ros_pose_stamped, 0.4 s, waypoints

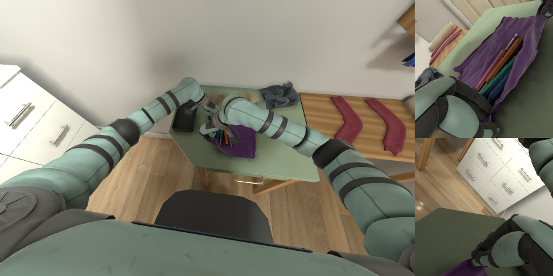R 396 45 830, 0 -10 -99, 0 99 -10, 0, tips 11 35 106, 17 41 105, 2 40 106. L 535 42 772, -1 0 -100, 0 100 0, 15, tips 13 -25 105, 18 -53 105, 4 -53 105. Base. Camera 138 10 1333, 46 8 -88, 13 -99 -2
right_pose: {position: {x: 0.3958, y: 0.0448, z: 0.8303}, orientation: {x: 0.001, y: 0.999, z: -0.051, w: 0.001}}
right_gripper: {position: 0.0000}
right_thumb: {thumb_x: 0.0112, thumb_y: 0.0350, thumb_z: 0.1056}
right_index: {index_x: 0.0170, index_y: 0.0407, index_z: 0.1050}
right_middle: {middle_x: 0.0019, middle_y: 0.0403, middle_z: 0.1063}
left_pose: {position: {x: 0.5354, y: 0.0417, z: 0.7724}, orientation: {x: 0.000, y: -1.000, z: 0.001, w: 0.003}}
left_gripper: {position: 0.0153}
left_thumb: {thumb_x: 0.0127, thumb_y: -0.0253, thumb_z: 0.1046}
left_index: {index_x: 0.0179, index_y: -0.0532, index_z: 0.1051}
left_middle: {middle_x: 0.0036, middle_y: -0.0533, middle_z: 0.1049}
base: {forward: 0.0000, left: 0.0000, turn_left: 0.000}

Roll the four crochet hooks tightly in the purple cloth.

right_pose: {position: {x: 0.3959, y: 0.0448, z: 0.8303}, orientation: {x: 0.001, y: 0.999, z: -0.051, w: 0.000}}
right_thumb: {thumb_x: 0.0142, thumb_y: 0.0500, thumb_z: 0.1009}
right_index: {index_x: 0.0163, index_y: 0.0308, index_z: 0.1014}
right_middle: {middle_x: 0.0035, middle_y: 0.0343, middle_z: 0.1032}
left_pose: {position: {x: 0.5357, y: 0.0413, z: 0.7728}, orientation: {x: 0.000, y: -1.000, z: 0.001, w: 0.003}}
left_gripper: {position: 0.0041}
left_thumb: {thumb_x: 0.0127, thumb_y: -0.0325, thumb_z: 0.1047}
left_index: {index_x: 0.0179, index_y: -0.0480, index_z: 0.1051}
left_middle: {middle_x: 0.0037, middle_y: -0.0479, middle_z: 0.1050}
base: {forward: 0.0000, left: 0.0002, turn_left: 0.000}
